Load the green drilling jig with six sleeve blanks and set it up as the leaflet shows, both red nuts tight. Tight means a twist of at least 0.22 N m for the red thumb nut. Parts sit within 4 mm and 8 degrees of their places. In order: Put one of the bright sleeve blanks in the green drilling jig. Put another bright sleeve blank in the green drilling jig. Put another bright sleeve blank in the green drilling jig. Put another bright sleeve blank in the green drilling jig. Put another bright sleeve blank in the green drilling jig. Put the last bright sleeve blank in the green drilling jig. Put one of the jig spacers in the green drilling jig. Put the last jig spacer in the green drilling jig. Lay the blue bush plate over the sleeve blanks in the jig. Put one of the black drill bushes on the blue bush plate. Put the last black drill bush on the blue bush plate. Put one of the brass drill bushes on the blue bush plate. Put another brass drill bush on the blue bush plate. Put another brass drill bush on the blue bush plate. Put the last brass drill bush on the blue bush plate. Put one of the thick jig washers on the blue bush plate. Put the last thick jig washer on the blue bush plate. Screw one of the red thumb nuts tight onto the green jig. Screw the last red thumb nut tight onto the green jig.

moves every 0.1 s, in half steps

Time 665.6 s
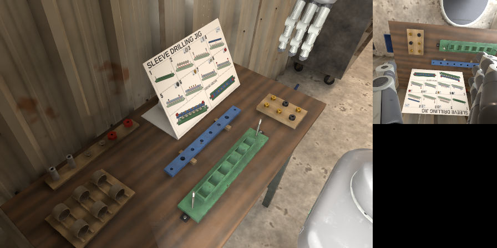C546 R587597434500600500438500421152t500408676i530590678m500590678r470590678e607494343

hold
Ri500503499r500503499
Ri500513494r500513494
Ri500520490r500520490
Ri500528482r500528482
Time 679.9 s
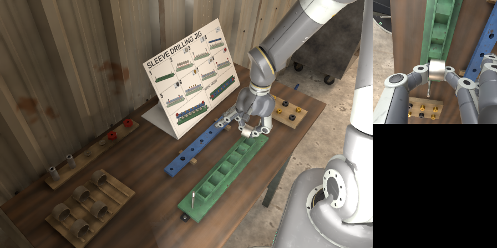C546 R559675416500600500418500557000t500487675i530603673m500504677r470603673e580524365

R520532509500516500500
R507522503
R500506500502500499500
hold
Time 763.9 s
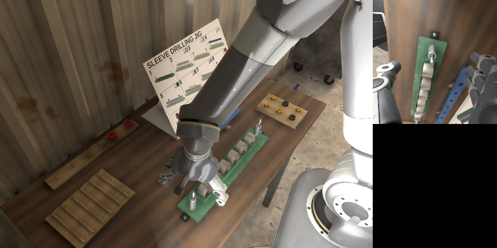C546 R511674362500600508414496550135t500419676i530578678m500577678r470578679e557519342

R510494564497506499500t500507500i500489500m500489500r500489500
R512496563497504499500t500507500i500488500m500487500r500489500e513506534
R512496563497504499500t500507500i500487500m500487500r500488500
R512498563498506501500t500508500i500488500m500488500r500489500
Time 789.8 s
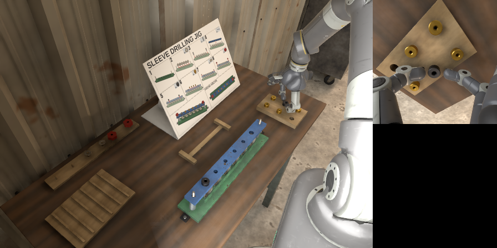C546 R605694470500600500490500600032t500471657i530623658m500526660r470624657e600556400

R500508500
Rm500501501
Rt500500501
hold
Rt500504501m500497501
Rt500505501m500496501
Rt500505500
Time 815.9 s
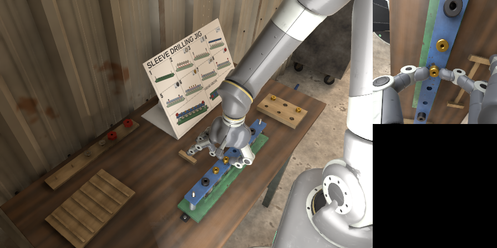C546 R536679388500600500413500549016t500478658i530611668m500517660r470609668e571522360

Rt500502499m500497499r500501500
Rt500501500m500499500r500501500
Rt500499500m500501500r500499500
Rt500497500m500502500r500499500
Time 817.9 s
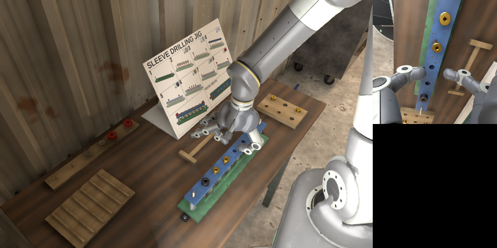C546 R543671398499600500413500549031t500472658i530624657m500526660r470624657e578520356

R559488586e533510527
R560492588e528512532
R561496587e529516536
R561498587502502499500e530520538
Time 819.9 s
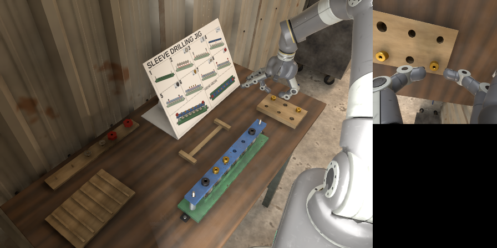C546 R595689479500600500414500551031t500472658i530624657m500526660r470624657e604559401

hold
hold
hold
R500510500
R500522500
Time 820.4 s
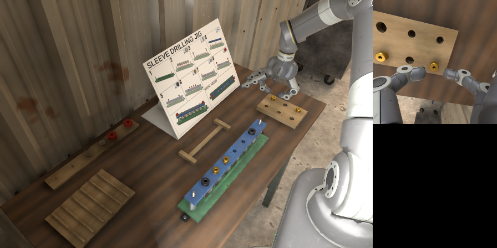C546 R595689479500600500414500551031t500472658i530624657m500526660r470624657e604559401

R500522500
R500516500
R500514500
R499514498
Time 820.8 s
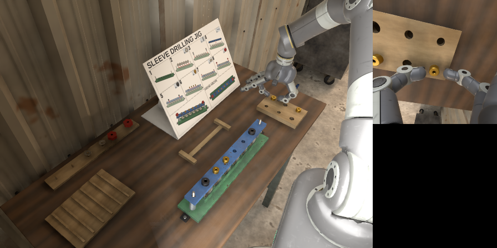C546 R595694479500600500414500551031t500472658i530624657m500526660r470624657e604562403

hold
R499504498
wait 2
Rt500505500m500495501
Rm500495500
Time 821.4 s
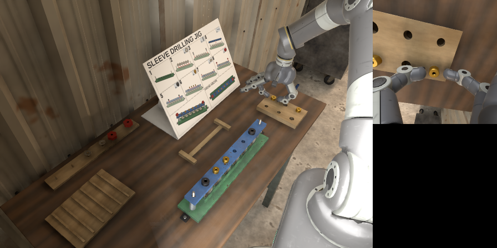C546 R595694479500600500414500551030t500472658i530624657m500525660r470624657e603562403

hold
Rt500503500m500495500
Rt500503500m500495500
hold
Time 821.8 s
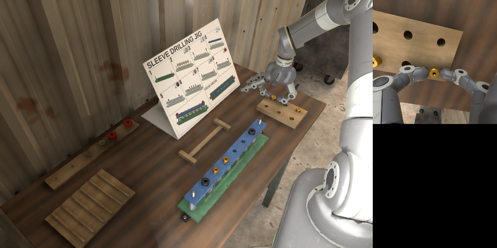C546 R595694479500600500414500551019t500476658i530624657m500519660r470624657e603562403

Rt500503500m500496500
Rt500499500m500499500
Rt500501499i500499501m500497499r500497503
Rt500502499i500494505m500496498r500493506
R500498500t500502499i500490508r500493506
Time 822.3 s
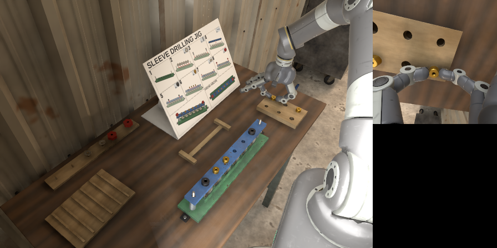C546 R595694479500600500414500551016t500477657i530623658m500517659r470622659e603562403

R500488500t500503499m500495498r500492506
R499478498i500492506r500492506
R498472497i500492505r500492506
R489466486t500504499i500492505r500492505
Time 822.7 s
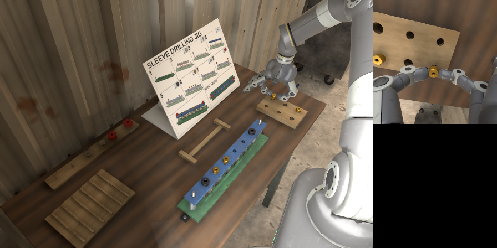C546 R594690478500600500414500551015t500477657i530612667m500516659r470613666e603559402

R475460466i500492505r500492505
R462456444i500492505r500492505
R451458429i500492505r500492505
R447464422500498500500
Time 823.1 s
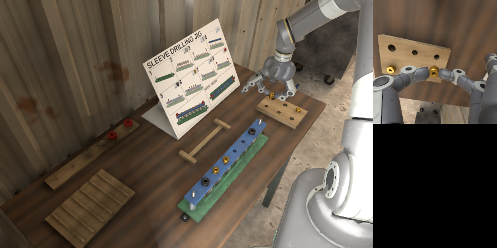C546 R588682469500600501414500551015t500478658i530604672m500516659r470605672e600547393

R446468421
R446470421e481452453
R443472420
R444476419
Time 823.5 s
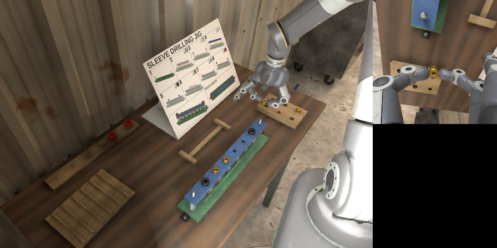C546 R575675449500600501413500550015t500478658i530600675m500516659r470600674e595535382

R444476419
R446478418
R446482418
R446488418498498501500
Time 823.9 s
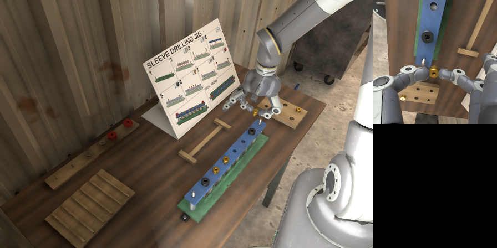C546 R563670430500600501413500550015t500478658i530600675m500516659r470600674e588526370

R447492415
R449494414
R447498415
R449504419
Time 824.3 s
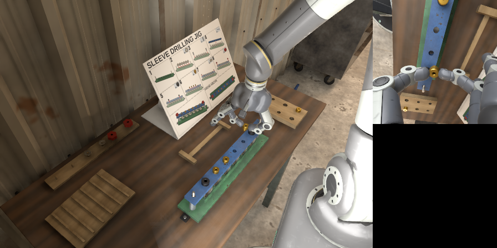C546 R551669411500600501413499549015t500478658i530600675m500516659r470600674e582521359

R455512425
R466520443
R481530469
R493526488
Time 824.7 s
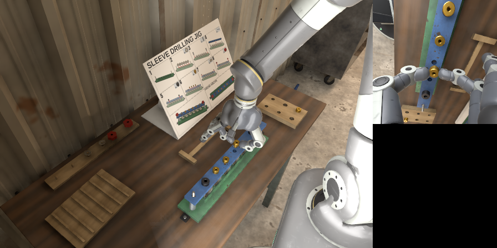C546 R544673398500600501413500549015t500478658i530600675m500516659r470600674e577520357

R499512498
hold
hold
R500500500
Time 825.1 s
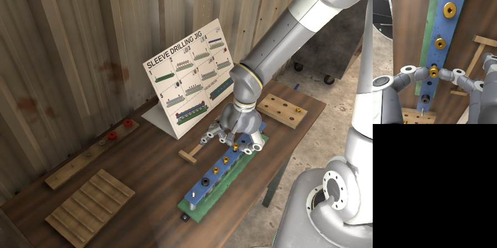C546 R544675398500600501413500549015t500478658i530600675m500516659r470600674e577521359

R500502500
R502506499
R502510499
R500512500
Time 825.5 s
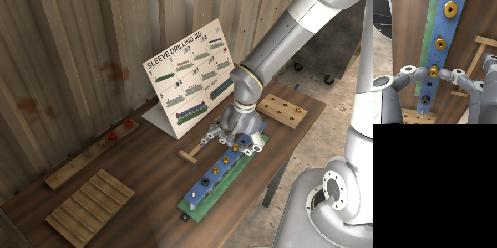C546 R544676398500600501413500549015t500478658i530600675m500516659r470600674e577522360

R500514500e500508516
R500514500e500508516
R500512500
hold
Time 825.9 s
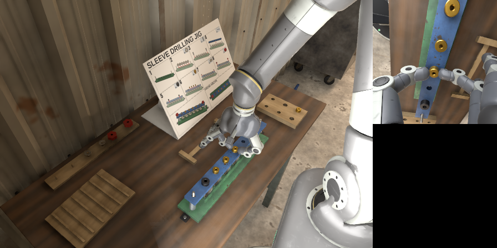C546 R544679398500600500413500549015t500478658i530600675m500516659r470600674e576523363

hold
hold
Rt500502499m500498499
Rt500500499m500499500
